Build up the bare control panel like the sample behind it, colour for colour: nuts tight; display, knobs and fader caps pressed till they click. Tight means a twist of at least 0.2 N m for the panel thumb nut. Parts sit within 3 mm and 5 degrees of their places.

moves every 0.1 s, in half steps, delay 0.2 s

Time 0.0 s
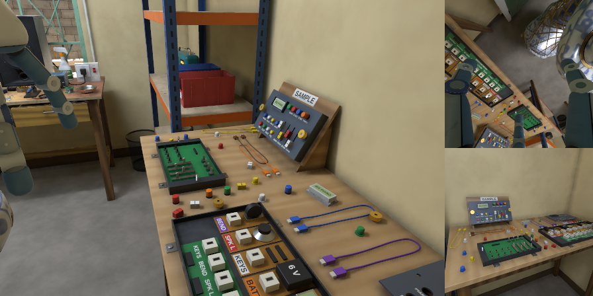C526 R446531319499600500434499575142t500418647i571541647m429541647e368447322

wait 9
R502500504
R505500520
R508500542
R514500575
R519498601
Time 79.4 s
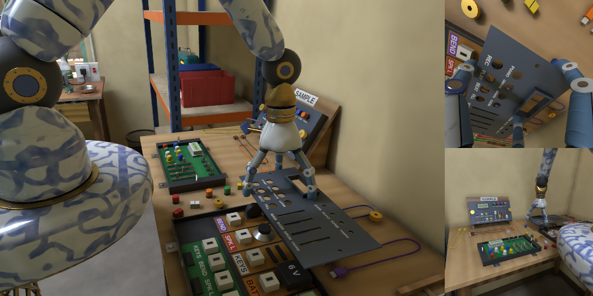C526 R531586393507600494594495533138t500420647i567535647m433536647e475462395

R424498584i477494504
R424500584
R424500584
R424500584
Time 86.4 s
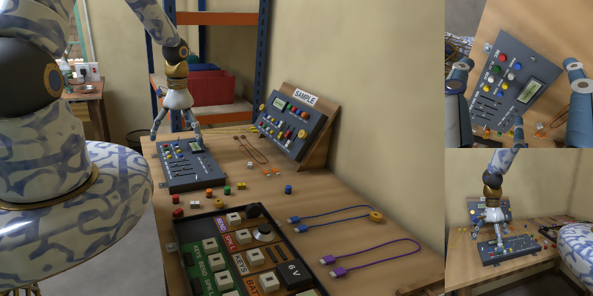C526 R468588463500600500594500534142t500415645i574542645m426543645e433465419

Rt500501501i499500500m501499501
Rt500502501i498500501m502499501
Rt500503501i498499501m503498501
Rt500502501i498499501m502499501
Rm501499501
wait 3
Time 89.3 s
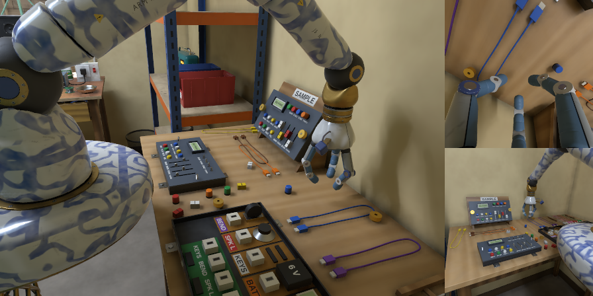C526 R566589399503600500453502588040t500469646i523513646m477513647e497479381

R590514442498452496500t500508498i493496497m507496497
R558528463498452496500t500503500i502501500m498501500
R525536487498454496500t500503500i497498499m503498499
R504524500498470496500t500499501i505503502m495503502
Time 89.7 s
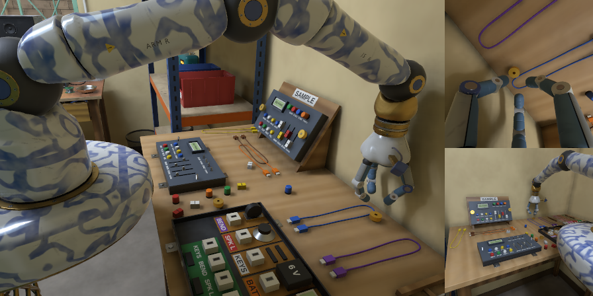C526 R586591386504600500424503565028t500474645i517510644m482510645e508498370

R501508502499490498500t500499501i504502502
hold
hold
hold
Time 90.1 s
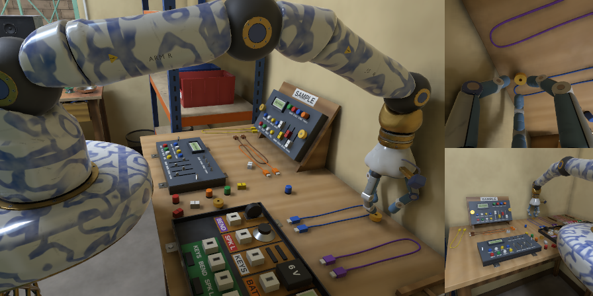C526 R588595385505600500413505550034t500474646i521512646m479512646e510504369

hold
R496514500
R493526499
R495530498
R497528499t500503500i497498500m502499500
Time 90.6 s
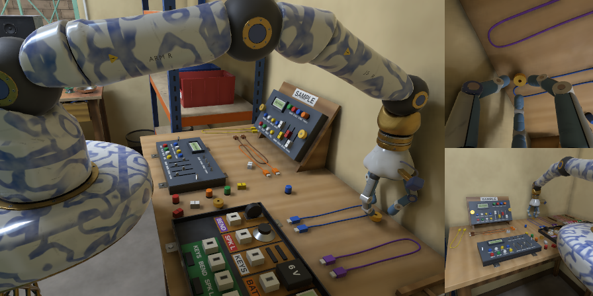C526 R587597385505600500414505550035t500474647i522513647m478513646e510505369

R498518501t500508500i492496500m507496500
R500506500i494497500m506497500
R500500500t500504499i494497498m506496498
Rt500509496i488493494m511493494
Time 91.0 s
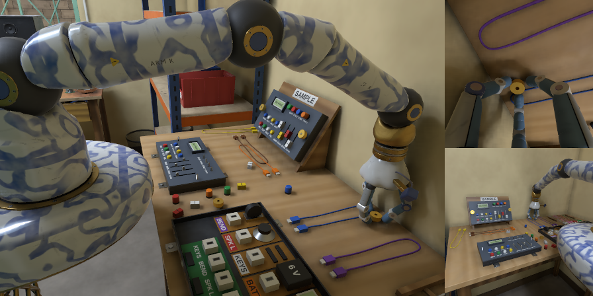C526 R587602385505600500414505550026t500479647i518510647m481511647e511507369

Rt500513494i483490490m517490491
R500494500
R500478500
R496458502500498500500
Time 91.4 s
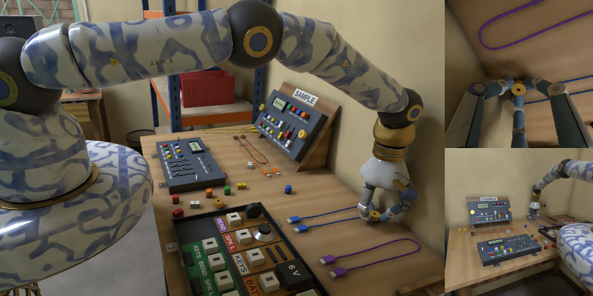C526 R587602385505600500414505550018t500482646i515508646m485508645e511507369

R478438514500486500500
R457428532498474501500
R428450554499466503500e463410521
R407482570499462503500
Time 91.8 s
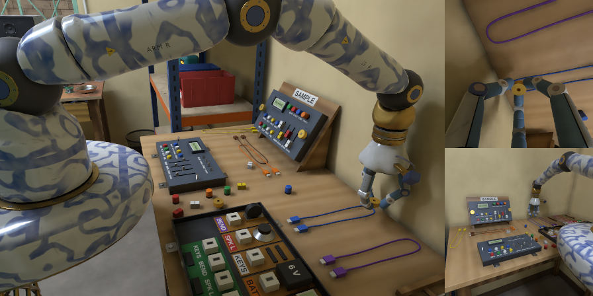C526 R584592387506600500410505544018t500482646i515508646m485508645e509499369

R396498577499460503500
R395498578499460503500
R396498575499460503500
R394498576499460503500
